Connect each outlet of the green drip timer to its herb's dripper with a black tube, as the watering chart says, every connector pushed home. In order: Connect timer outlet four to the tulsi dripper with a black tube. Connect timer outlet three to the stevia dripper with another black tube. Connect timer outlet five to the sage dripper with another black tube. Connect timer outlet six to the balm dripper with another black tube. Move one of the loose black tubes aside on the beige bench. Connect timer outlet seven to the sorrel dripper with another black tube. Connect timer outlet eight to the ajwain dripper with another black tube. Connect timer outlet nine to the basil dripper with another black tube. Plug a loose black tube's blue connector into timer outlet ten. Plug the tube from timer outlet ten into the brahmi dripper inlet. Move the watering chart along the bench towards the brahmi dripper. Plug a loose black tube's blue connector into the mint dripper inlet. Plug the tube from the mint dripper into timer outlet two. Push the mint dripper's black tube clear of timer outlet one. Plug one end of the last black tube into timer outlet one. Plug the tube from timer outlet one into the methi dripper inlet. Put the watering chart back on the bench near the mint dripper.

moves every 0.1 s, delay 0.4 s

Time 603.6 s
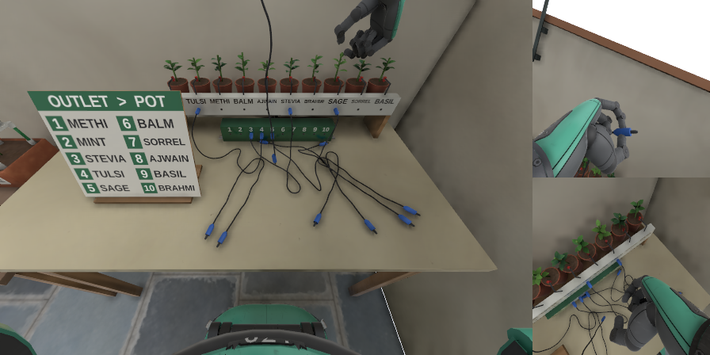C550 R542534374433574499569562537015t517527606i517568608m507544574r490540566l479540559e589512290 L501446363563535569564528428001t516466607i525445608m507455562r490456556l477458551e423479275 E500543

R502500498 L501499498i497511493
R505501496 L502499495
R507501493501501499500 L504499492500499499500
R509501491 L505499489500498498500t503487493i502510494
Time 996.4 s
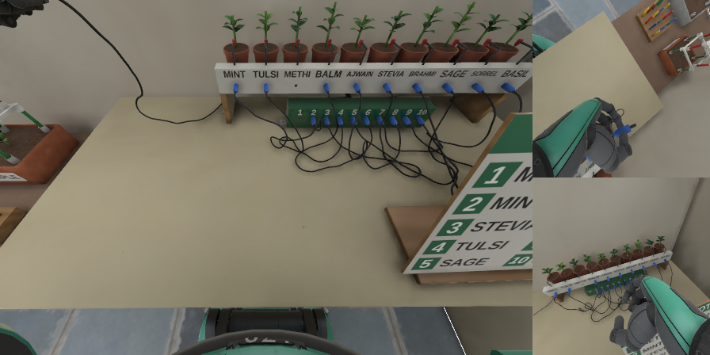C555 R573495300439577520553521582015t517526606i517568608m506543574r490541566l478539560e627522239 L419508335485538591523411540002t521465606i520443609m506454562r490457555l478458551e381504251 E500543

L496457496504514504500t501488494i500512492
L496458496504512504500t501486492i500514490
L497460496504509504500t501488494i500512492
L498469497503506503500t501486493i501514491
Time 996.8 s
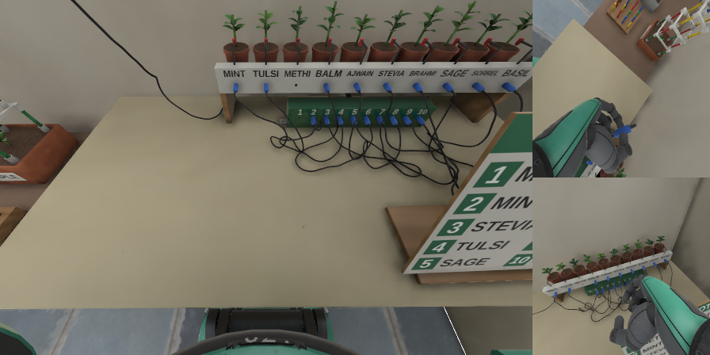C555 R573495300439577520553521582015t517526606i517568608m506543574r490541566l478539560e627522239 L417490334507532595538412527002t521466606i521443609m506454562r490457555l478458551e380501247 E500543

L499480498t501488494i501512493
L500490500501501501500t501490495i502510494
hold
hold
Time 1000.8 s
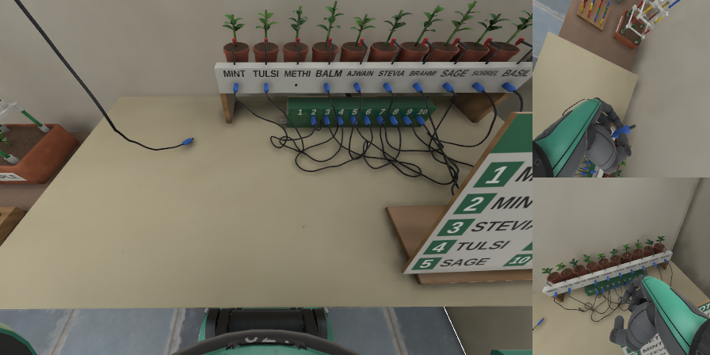C555 R573495300439577520553521582015t517526606i517568608m506543574r490541566l478539560e627522239 L423469330530526592548413509002t519466606i518443608m506454562r490457555l478458551e383495248 E500543

L544512489497508504500i504517488
L544515491497508505500t501485492i503515490e512487509
L543517494497507505500t501489495i502512493e515486510
L543520497496506506500e518486513
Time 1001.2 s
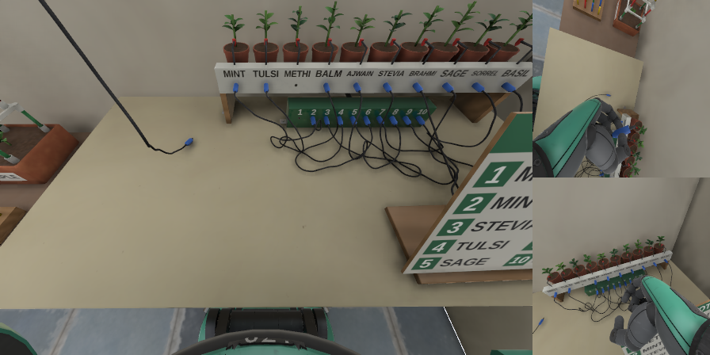C555 R573495300439577520553521582015t517526606i517568608m506543574r490541566l478539560e627522239 L441471321544529585549413504002t518466606i518443608m506454562r490457555l478458551e384493248 E500543

L543525503496506507500e521487517
L542528507496506508500i495509494
L541531509496505508500t505489494
L540532508496505507500i495509494
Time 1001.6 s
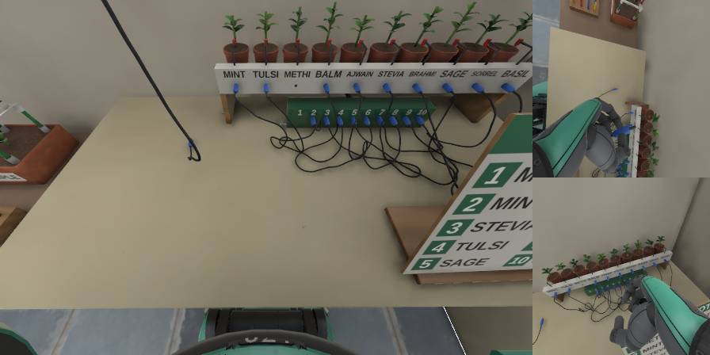C555 R573495300439577520553521582015t517526606i517568608m506543574r490541566l478539560e627522239 L459477317550535579555417502002t518466606i521443608m506454562r490457555l478458551e390488253 E500543

L538534509496505507500
L535535511496504506500t505487493i496511493
L532537512497504505500t505488493
L530538513497504505500t506486492i496512492e524500518
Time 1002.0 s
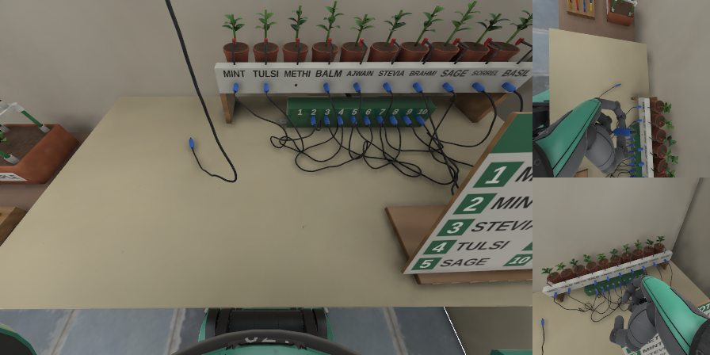C555 R573495300439577520553521582015t517526606i517568608m506543574r490541566l478539560e627522239 L477489319551546573565424502001t515466607i525445608m506454562r490457555l478458551e399483261 E500543

L528540513497503504500t506484490i498514490
L526541514497503504500t505481489i501516489
L524544515497503504500t503480488
L523544516498503504500t502478487i505519487
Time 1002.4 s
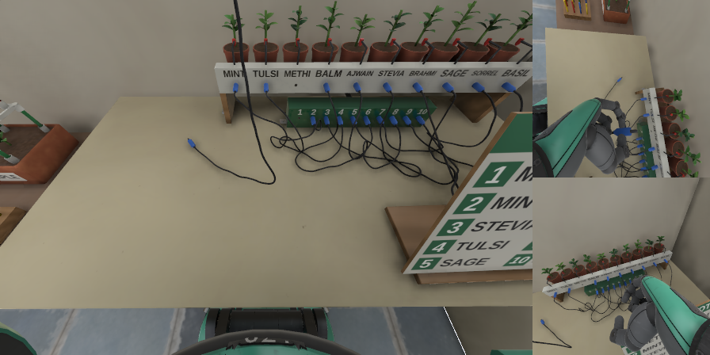C555 R573495300439577520553521582015t517526606i517568608m506543574r490541566l478539560e627522239 L493505324551554567571430502001t517466607i524445608m506454562r490457555l478458551e411482270 E500543

L523544516497503504500t502477486i505520486
L524544515497503504500i505520485
L525544515497503504500e531514516
L524545515496503505500e531515514
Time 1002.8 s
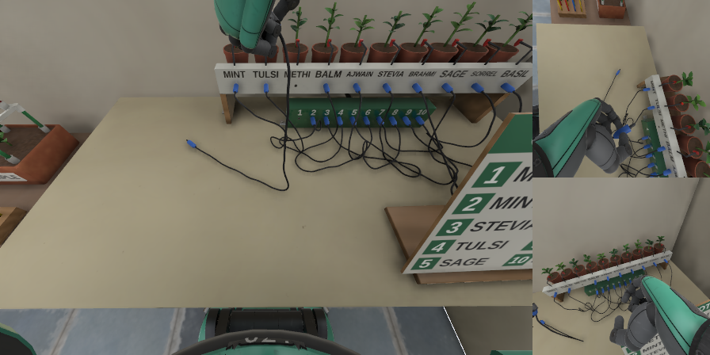C555 R573495300439577520553521582015t517526606i517568608m506543574r490541566l478539560e627522239 L504523330550561562576435502001t521466606i518444608m506454562r490457555l478458551e421484279 E500543

L522545515496503505500
L519546516497503504500
L516547517498503503500
L512548518498502503500
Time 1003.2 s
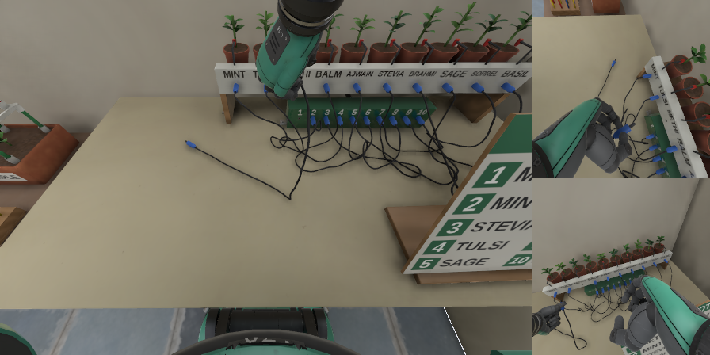C555 R573495300439577520553521582015t517526606i517568608m506543574r490541566l478539560e627522239 L514542336549567557580440502001t521465606i518444608m506454562r490457555l478458551e433490287 E500543

L509548518498502503500
L507548519498502503500
L504548519t501478486e513543510
L502545519499501501500e506551509
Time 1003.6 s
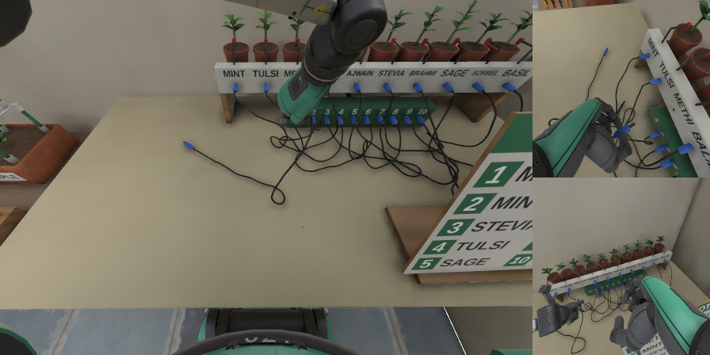C555 R573495300439577520553521582015t517526606i517568608m506543574r490541566l478539560e627522239 L522562343546572551584445501001t521465606i518444608m506454562r490457555l478458551e445499292 E500543

L500535515t500477486i505522484e502543505
L498523510e500528502
L498510504e499515501
L499503501t501479487i505521485
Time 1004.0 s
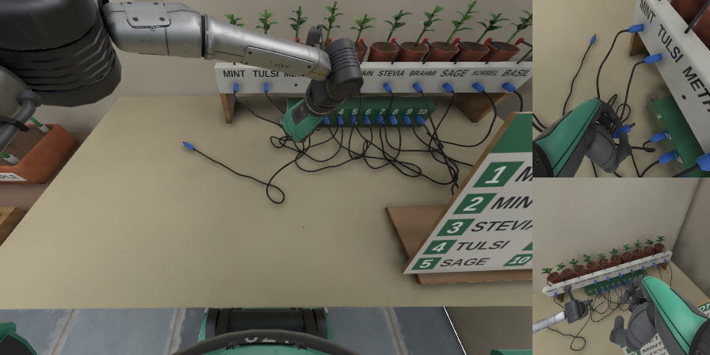C555 R573495300439577520553521582015t517526606i517568608m506543574r490541566l478539560e627522239 L526582351544576548586449501001t521465606i518444609m506454562r490457555l478458551e453513296 E500543

Lt501483490i504517489m500500499l500500499
Lt500487493i503513492r500499499
L500500501t500489495i503511494
L500499506500501501500t500490495i502510494l501500500
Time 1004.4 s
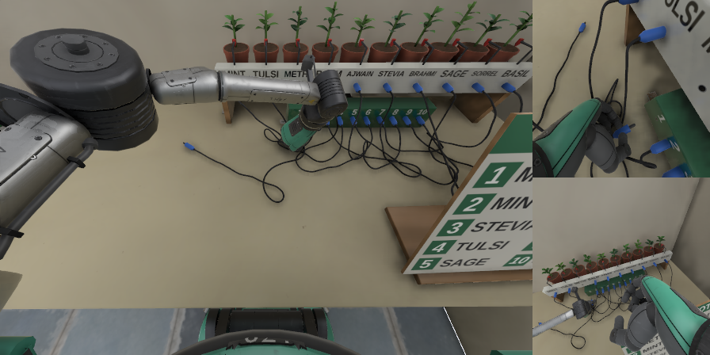C555 R573495300439577520553521582015t517526606i517568608m506543574r490541566l478539560e627522239 L526594355544577547586450501001t519465606i518443609m506454562r490457555l478458551e454527298 E500543

L501498511499502501500t500491496i501510495m500500501r500501501l501500501e505506500
L501498513499502501500t501491495i497509495e507509500
L500498513499502501500i500509495e506508499
L501497513499503502500t501492496i501508495e508506498
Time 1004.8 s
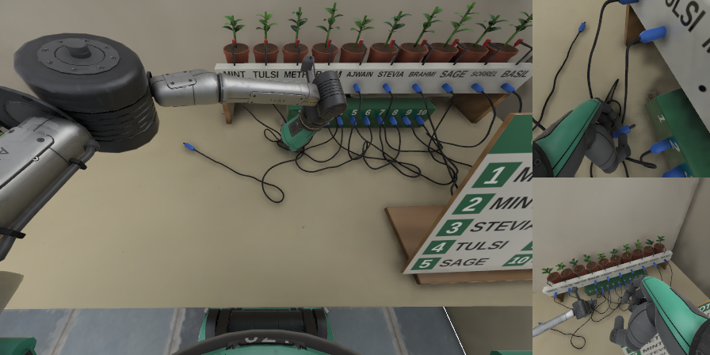C555 R573495300439577520553521582015t517526606i517568608m506543574r490541566l478539560e627522239 L526594356544576547586449501002t519465607i520443609m506454562r490456555l478458550e454527298 E500543

L501498512499503502500e508507498
L500499510e506507499
L500499508i501508496e504506499
L500499506e503505499
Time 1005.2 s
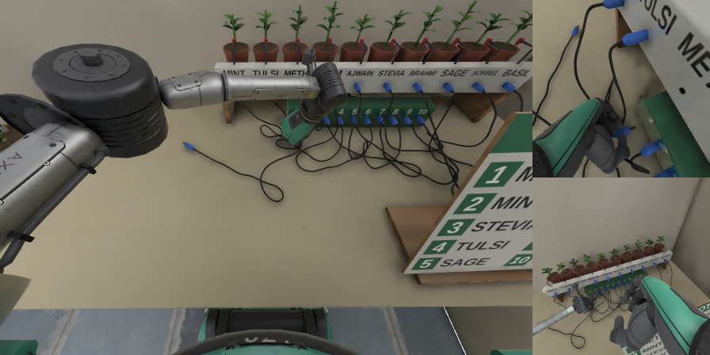C555 R573495300439577520553521582015t517526606i517568608m506543574r490541566l478539560e627522239 L526593360544578544587451499002t517466607i518443609m506454562r490457556l478458551e456529297 E500543

L500499505t501493496e503505499
L499499503e501505499
L499498503e500504499
L499497503t502491496i502509495
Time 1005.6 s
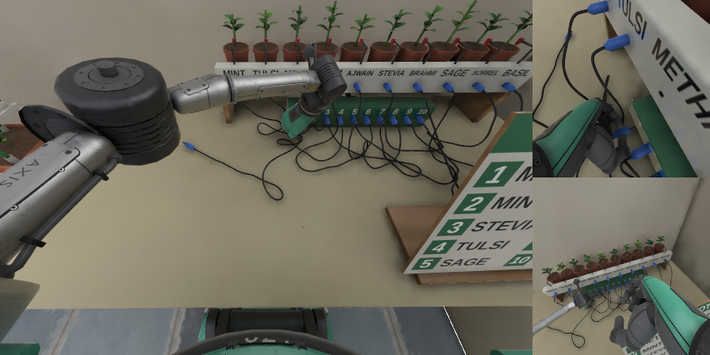C555 R573495300439577520553521582015t517526606i517568608m506543574r490541566l478539560e627522239 L526592365544579542588453497002t517466607i519443609m506454562r490457556l478458551e459532297 E500543

L499497504t502490495i502510494
Lt502489495i502511494
Lt502487494i502512493
Lt503486493i503513492
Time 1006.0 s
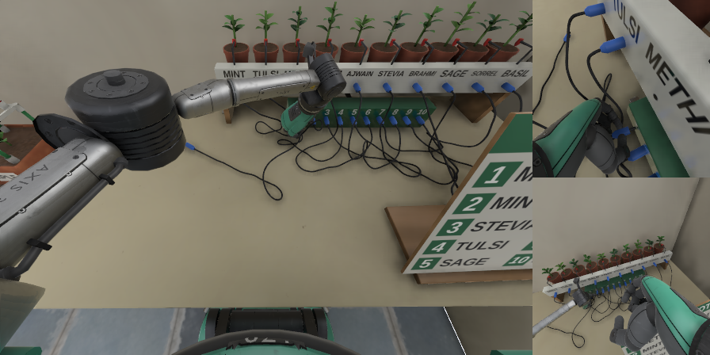C555 R573495300439577520553521582015t517526606i517568608m506543574r490541566l478539560e627522239 L526592366544579542588453497002t517466607i518443609m506454562r490457556l478458551e460534297 E500543

Li503514492
Li501514491
hold
hold
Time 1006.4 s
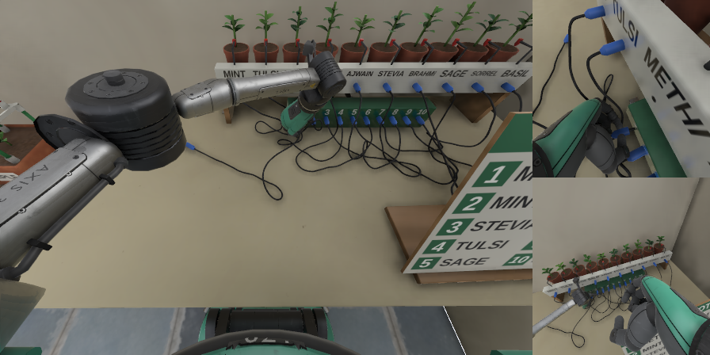C555 R573495300439577520553521582015t517526606i517568608m506543574r490541566l478539560e627522239 L526591367544579542588453497002t516466606i519443609m506454562r490457556l478458551e460534297 E500543

hold
hold
hold
L500499497
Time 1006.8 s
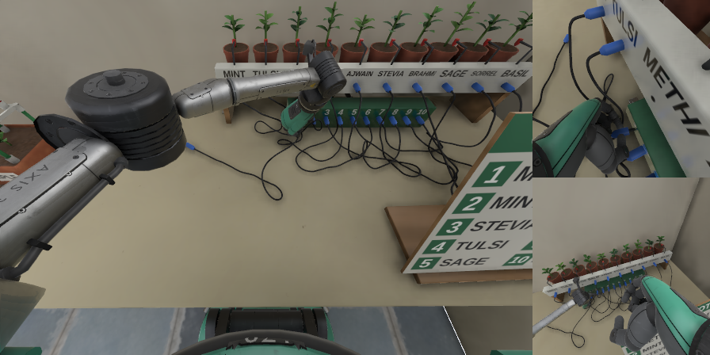C555 R573495300439577520553521582015t517526606i517568608m506543574r490541566l478539560e627522240 L526591367544579543588453497002t516466607i520443609m506454562r490457556l478458551e460534297 E500543

L499499492
L499500488t503488494i501512493
L500500486t502491496i500509495
L501502485500499499500t501493497i500507496
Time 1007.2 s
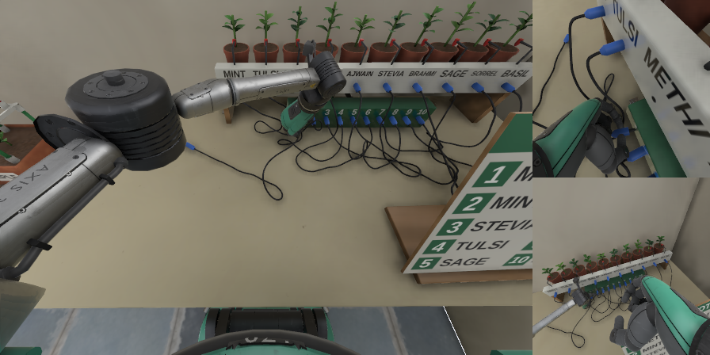C555 R573495300439577520553521582015t517526606i517568608m506543574r490541566l478539560e627522240 L526591367544579542588453497002t516466607i520443609m506454562r490457556l478458551e460534297 E500543

L500504485501497498500
L500506485502496498500
L499506486502496498500
L499504491
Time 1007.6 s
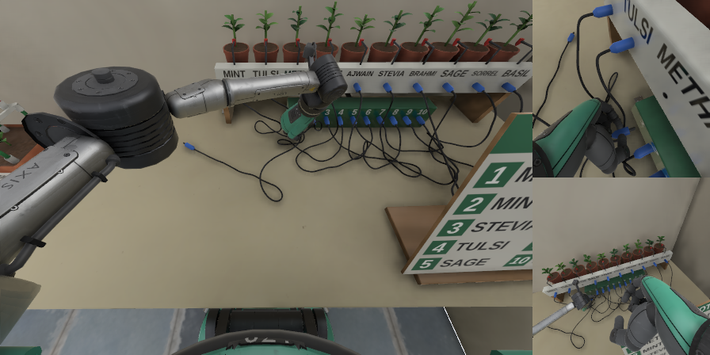C555 R573495300439577520553521582015t517526606i517568608m506543574r490541566l478539560e627522239 L526591362544579543588452497002t517466607i518444609m506454562r490457556l478458551e457534297 E500543

hold
hold
hold
hold
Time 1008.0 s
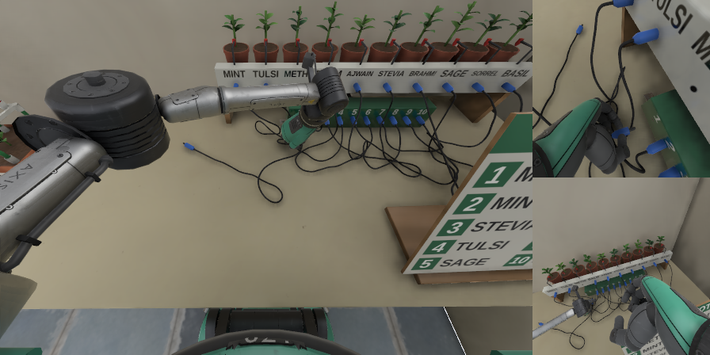C555 R573495300439577520553521582015t517526606i517568608m506543574r490541566l478539560e627522239 L526593356544576547587450500002t517466607i518443609m506454562r490457556l478458551e453535297 E500543

hold
hold
hold
L499497506499499500500
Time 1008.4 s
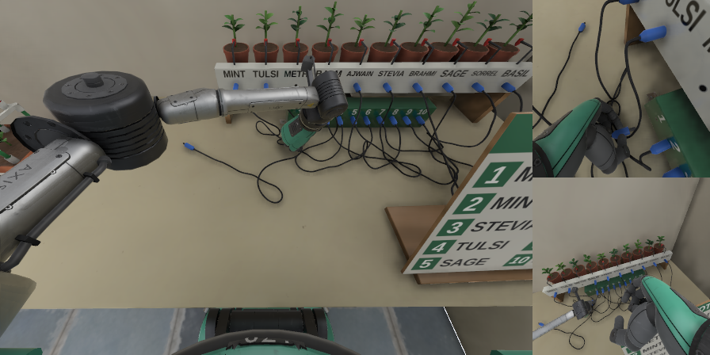C555 R573495300439577520553521582015t517526606i517568608m506543574r490541566l478539560e627522239 L526594355544576547586450501002t517466607i518443609m506454562r490457556l478458551e452535297 E500543

L499496511
L500495513498499499500
L500495513498499499500
L500495514499498499500
L500496513499498499500
